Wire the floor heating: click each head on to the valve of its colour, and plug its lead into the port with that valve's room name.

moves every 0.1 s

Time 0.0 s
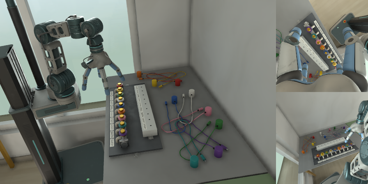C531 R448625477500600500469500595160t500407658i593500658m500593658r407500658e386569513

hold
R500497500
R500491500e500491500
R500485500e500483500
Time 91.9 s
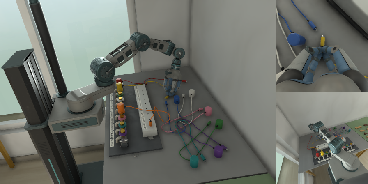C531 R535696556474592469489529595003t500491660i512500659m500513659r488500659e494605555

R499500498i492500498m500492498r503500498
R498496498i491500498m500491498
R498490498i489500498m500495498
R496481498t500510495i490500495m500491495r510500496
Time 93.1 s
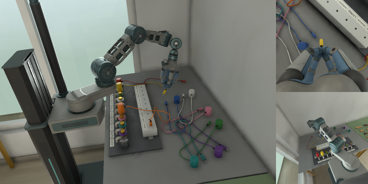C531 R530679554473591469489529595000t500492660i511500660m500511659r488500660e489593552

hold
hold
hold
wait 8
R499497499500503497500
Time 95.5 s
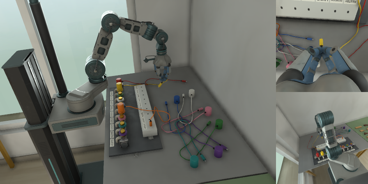C531 R524665551500600500559500581000t500492660i511500660m500511659r488500660e459570540

hold
hold
hold
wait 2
R500499500
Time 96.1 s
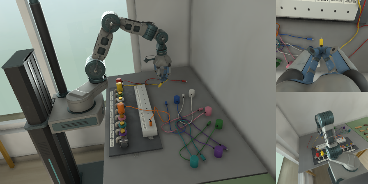C531 R524665551500600500559500581000t500492660i511500660m500511659r488500660e459570540

R501498502
R503497503
R504497504e505498496
R505496504e506496494
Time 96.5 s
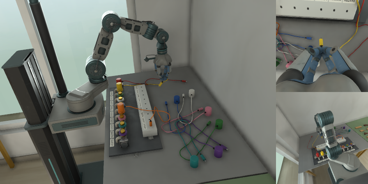C531 R525664552500600500559500581000t500492660i511500660m500511659r488500660e460570540

R506495504e507496493
R506494505e507497492
R505493504e507497489
R504493503e506497487
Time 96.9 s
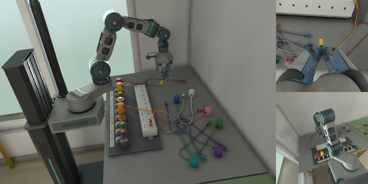C531 R527661554500600500559500581000t500492660i511500660m500511659r488500660e463568537

R503492502e505496485
R501493501e505496483
R499492499e503496481
R497492497e502497479
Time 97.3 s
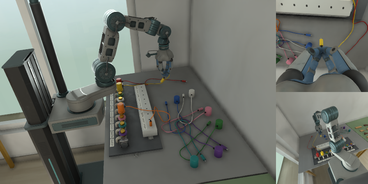C531 R528658555500600500559500581000t500492660i511500660m500511659r488500660e465567530

R494492497e500497478
R492493495e499497477
R490492494e498497477
R489493493e496497477
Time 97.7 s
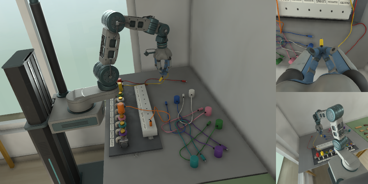C531 R525655553500600500559500581000t500492660i511500660m500511659r488500660e465565520

R488493493e495498477
R487494493e495498478
R487495493e494498480
R487495493e494499482
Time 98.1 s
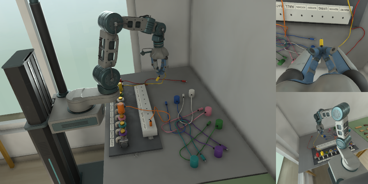C531 R519652549501600500559500581000t500492660i511500660m500511659r488500660e462564511

R488496494e495499484
R490497495e495499487
R492498496e496499490
R495498497e498500493
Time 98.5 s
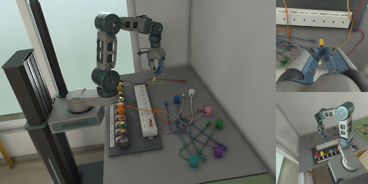C531 R515651547500600500559500581000t500492660i511500660m500511659r488500660e460564505

R497499498
hold
hold
hold
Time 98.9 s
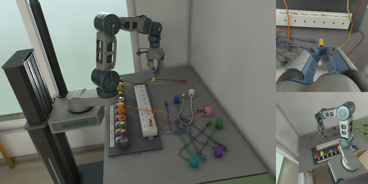C531 R514651547500600500559500581000t500492660i511500660m500511659r488500660e460564504

hold
hold
R497497497500500499500
R492494492500500496500
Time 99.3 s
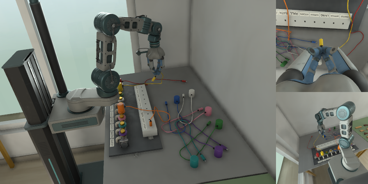C531 R514650546500600500559500581000t500492660i511500660m500511659r488500660e459564504

R483493484501501492500
R475494475501502488500
R467496468501502484500
R464499465502502483500
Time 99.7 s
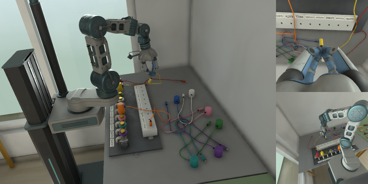C531 R505648537518598502559488580000t500492660i511500660m500511659r488500660e443562489

R472502471501502487500
R481505479501501492500e487510461
R486507486500501494500e499507467
R486507485500501494500e505503469
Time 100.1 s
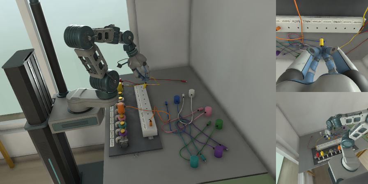C531 R496650527533594504558476578000t500492660i511500660m500511659r488500660e435567469

R487508487500501493500e509495475
R489515489501501492500e506489486
R489520491501500491500e497488498
R490523493501499489500e490490509
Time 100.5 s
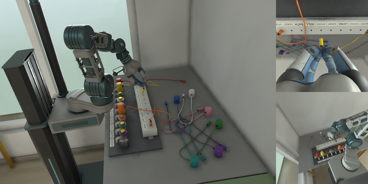C531 R492656521544589504556469577000t500492660i511500660m500511659r488500660e437564463

R493527497501499487500e487494523
R496528500501499487500e487498531
R498521501501500491500e491502527
R499512501501500495500e495502516
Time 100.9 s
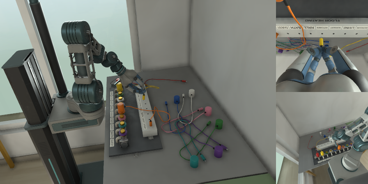C531 R490666520559580505550458576000t500492660i511500660m500511659r488500660e432563474

R500505500501499498500
hold
R500500500
R500500501500500500500
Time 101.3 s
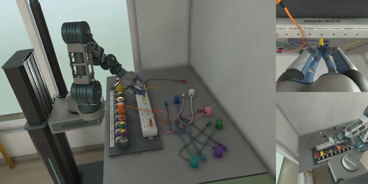C531 R490667520561579507548457576000t500492660i511500660m500511659r488500660e431563475

hold
hold
hold
hold
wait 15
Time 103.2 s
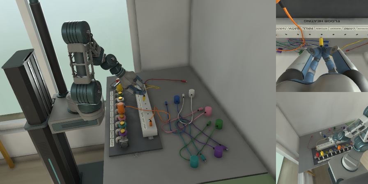C531 R490667521561579507548457576000t500492660i511500660m500511659r488500660e431563475

R501503500
R501507501
R502509502
R503510502
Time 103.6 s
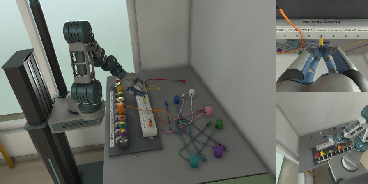C531 R491670521561579506548457576000t500492660i511500660m500511659r488500660e432563478

R505508501e499503511
R506506500e498503508
R505503500e499503504
R504503500e500502501
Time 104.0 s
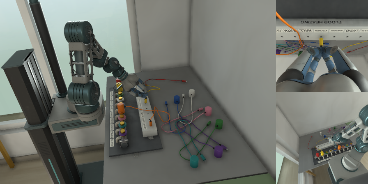C531 R493672521561579506548457576000t500492660i511500660m500511659r488500660e432565482

R503501500500500505500e502500495
R501499500499500511500
R502498499499500516500
R503498500499500518500
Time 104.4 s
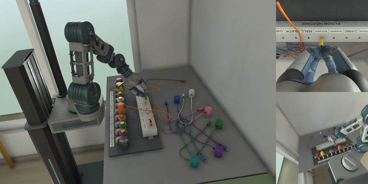C531 R494672521547588505555467577000t500492660i511500660m500511659r488500660e434564478

R503498500498500518500
R503499500498500518500
R503500500499500519500
R503500499499500518500
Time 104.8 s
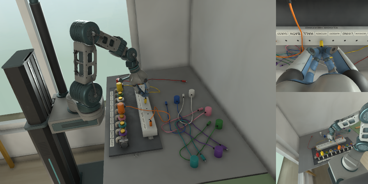C531 R494671521522598503561484577000t500492660i511500660m500511659r488500660e439564478

R502501499499500516500
R502502499499500514500
R501502499499500509500
hold
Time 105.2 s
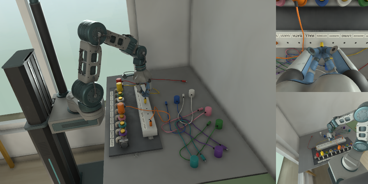C531 R495671521506600501563496578000t500492660i511500660m500511659r488500660e446566481

hold
hold
R500502500
hold
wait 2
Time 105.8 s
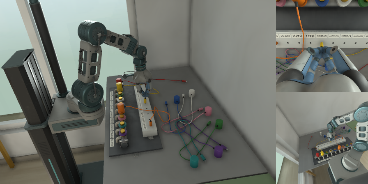C531 R495671521506600501562496578000t500492660i511500660m500511659r488500660e446566481

R500505500
R501508500
R501511500
R501512500
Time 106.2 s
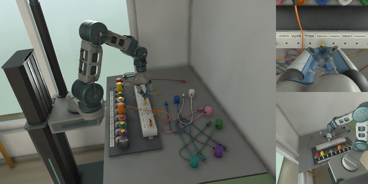C531 R495673521506600501562496578000t500493660i511500660m500511659r488500660e447566482

R500514500
R500517500
R500517500
R500516499
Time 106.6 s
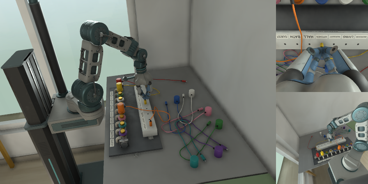C531 R495675521506600501563495578000t500493660i512500660m500511659r488500660e449567483

R500517500
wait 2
R500514500t500508496i489500494m500491495r511500494
R500511500t500494498i502500496m500503497r498500496
R500507499t500481499i516500497m500517498r485500498
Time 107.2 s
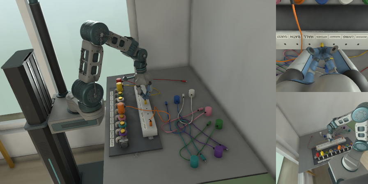C531 R495676521506600501563496578000t500493659i512500660m500511659r487500659e449567483

R500502499t500476500i520500498m500521499r480500499
R500494499t500473501m500522500r479500500
R501486501500502499500t500487499r489500500
R504476506500506499500t500497499r496500500
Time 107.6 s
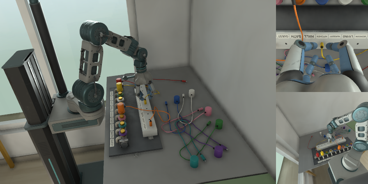C531 R495673521506600500563496577048t500466657i531500658m500533657r467500657e448566482

R508470511500511499500m500501500
R514470518501520497500m500498500r501500500
R519475524501530495500m500497500
R523485529502538494500
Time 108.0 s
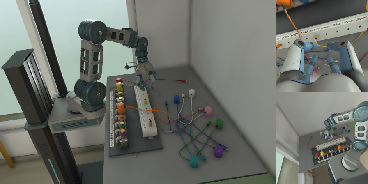C531 R500661528510600500582492556048t500467657i532500658m500534657r467500658e448565483

R524494531503542494500
R524499531504544493500e516510527
R524500531505545492500e515512528
R524501530507544491500
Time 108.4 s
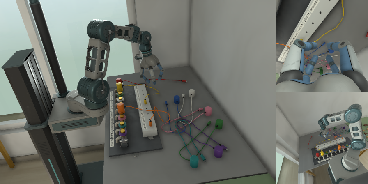C531 R511659541518598496598482496046t500467657i532500658m500533657r467500657e454569495

R524501531508544491500
R524501531508544491500
R524500531509543490500
R524500531510543489500
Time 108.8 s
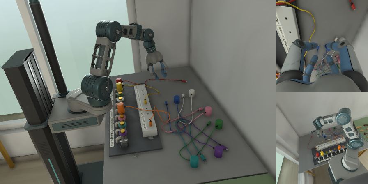C531 R521660555526596493573476436046t500467657i532500658m500533657r467500657e461574508

R524500530511543489500
R524500531512542489500
R524500531513542489500
R524500531515542488500e511522533
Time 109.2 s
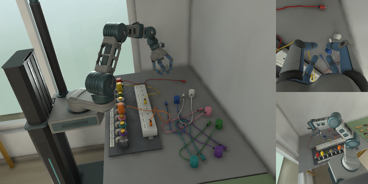C531 R531659568535593490517484403046t500467657i532500658m500533657r467500657e466580522

R524501530515541488500
R524501530516540488500
R524502532516539488500
R526508533516537488500
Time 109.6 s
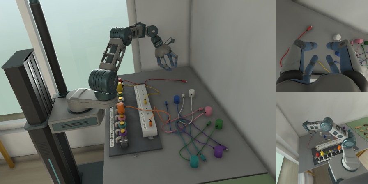C531 R541660581543589488458509410046t500467657i532500658m500533657r467500657e471590538

R527517534515533489500
R529528535513527490500
R528536535511522491500
R523539529508516493500
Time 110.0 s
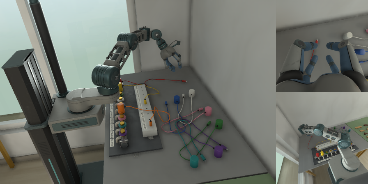C531 R553670596549586486427531439046t500467657i532500658m500533657r467500657e477605557

R517537521506510495500
R510527510504505497500
R505518504
R501509501
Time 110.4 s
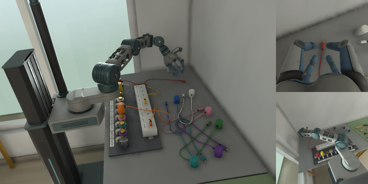C531 R557682602551585485423538449046t500467657i532500658m500533657r467500657e479615563

hold
hold
hold
R501507501494496501500t500504500i495500500m500495500r505500500
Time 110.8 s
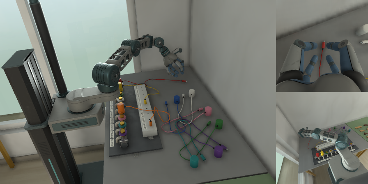C531 R557683602552584486423538449046t500467657i532500658m500533657r467500657e479616563

R501515502489493503500
R499523504487492503500t500504500
R499526502487493503500t500507497i488500495m500488495r512500495
R500520500492496502500t500501500i498500500m500499500r501500500
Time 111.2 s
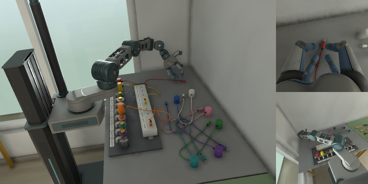C531 R557691602550583476428525435034t500473657i526500657m500526657r474500657e479621573

R500512501t500507497i488500495m500489495r511500495
R500505499t500497502i504500502m500504502r496500502
Rt500498502i505500502
Rt500496502m500507503r493500503
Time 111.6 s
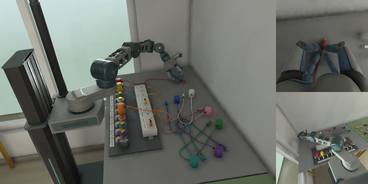C531 R557695603550583475429523434031t500474657i523500656m500524656r476500656e478623575

hold
Rt500505500i496500500m500497501r502500501
R500503500i495500500r503500501
R500506500t500505500i495500500m500495500r503500501
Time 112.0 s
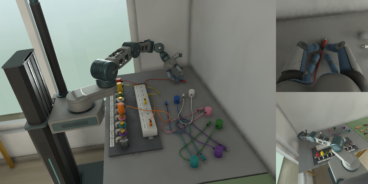C531 R557695603550583475429523434029t500476658i524500657m500525658r477500657e478623575

Rt500505500i495500500m500495500r503500501
Rt500505500i495500500m500495500r502500501
Rt500505500i495500500m500495500r502500502
Rt500505500i495500500m500495500r502500501
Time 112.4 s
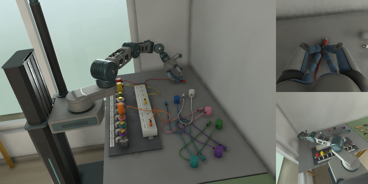C531 R557696603550583475429523434018t500482658i518500658m500519658r484500656e478624575

Rt500505500i495500500m500495500r502500501
Rt500505500i495500500m500495500r503500501
Rt500506500i495500500m500495500r503500501
Rt500506500i495500500m500494500r504500501
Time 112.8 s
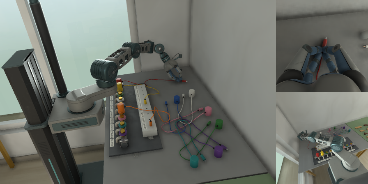C531 R557696603550583475429523434007t500488658i513500658m500514658r487500657e478624575

Rt500506499i494500499m500494499r505500500
Rt500507499i494500499m500493499r506500500
R501499500t500508498i493500499m500492498r507500499
R501498500t500509498i492500499m500491498r508500499
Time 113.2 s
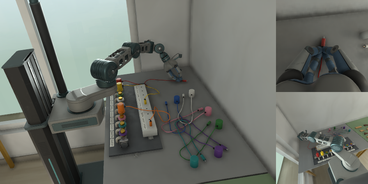C531 R557696603550583475429523434004t500490660i511500659m500513660r489500660e478624575

R500494499i491500498m500490498r509500498
R499489499t500507496i493500496m500492496r507500496
R496481497t500512494i487500493m500486493r513500493
R494476497t500513494i485500492m500484492r516500492
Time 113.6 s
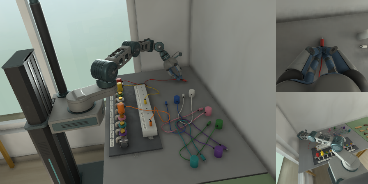C531 R557691602550583475429523434003t500490660i511500660m500512661r489500660e478620574

R493472495t500513494i485500493m500484492
R492472494
R493478495
R496486497i485500492
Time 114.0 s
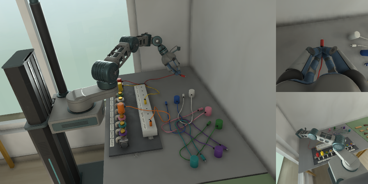C531 R554680600550583475429524434002t500491661i510500660m500512661r489500661e477612571

R498494499499500500500
hold
R500500499
hold
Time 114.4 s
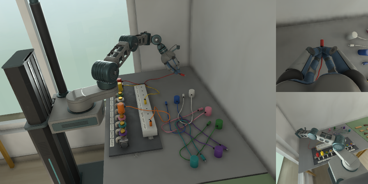C531 R553679600550583475429523434002t500491661i510500660m500512661r489500661e476611571

hold
hold
hold
hold
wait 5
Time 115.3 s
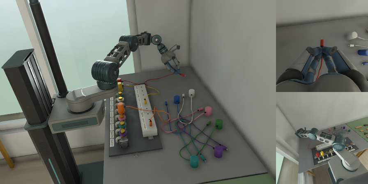C531 R553679600550583475429523434002t500491661i510500660m500512661r489500661e476611571

hold
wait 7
R500491500
R499481500
R497466498499498501500
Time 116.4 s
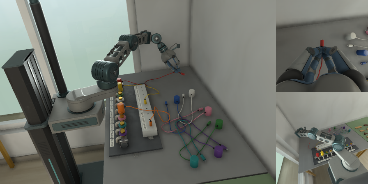C531 R553675600550583475429523434002t500491661i510500660m500512661r489500661e476609571

R494454496498495502500
R489447490495489504500
R481450485492483506500
R476461480488476508500
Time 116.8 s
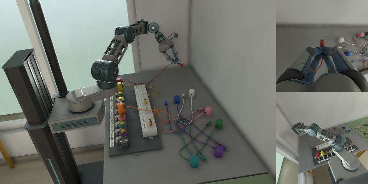C531 R549655596550584477439515422002t500491661i510500660m500512661r489500661e472594566

R473475477485469510500
R472488477484465511500
R472496477483463511500
R472499477483462511500
